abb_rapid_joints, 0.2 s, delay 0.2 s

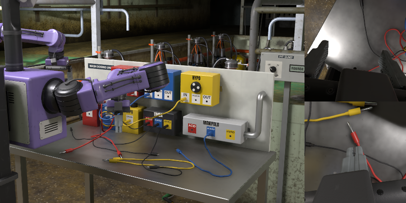R joints 112 50 67 117 -37 -112 -116, 398 -201 105, -22 -15 -97, -56 83 0, 4. L joints 145 42 55 113 -32 -98 112, 454 171 257, 16 7 -99, 42 -91 0, 94. Torso joints 669. Base. Camera -1005 -1207 610, 84 50 -22, 52 -86 0
T_ROB_R: MoveAbsJ [111.8,49.7,66.5,116.7,-36.8,-111.6,-115.5], vmax, fine, tool0;
T_ROB_R: g_MoveTo 3.6;
T_ROB_L: MoveAbsJ [145.1,41.8,55.4,113.0,-32.0,-97.7,112.1], vmax, fine, tool0;
T_ROB_L: g_MoveTo 93.6;
Set_torso [669.3];
Set_base [0.0,0.0,0.0];

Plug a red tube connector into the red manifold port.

T_ROB_R: MoveAbsJ [110.8,48.5,67.0,116.6,-38.1,-111.5,-118.3], vmax, fine, tool0;
T_ROB_R: g_MoveTo 6.8;
T_ROB_L: MoveAbsJ [145.1,41.7,55.4,112.9,-31.9,-97.8,112.0], vmax, fine, tool0;
T_ROB_L: g_MoveTo 94.0;
Set_base [0.1,0.0,0.0];
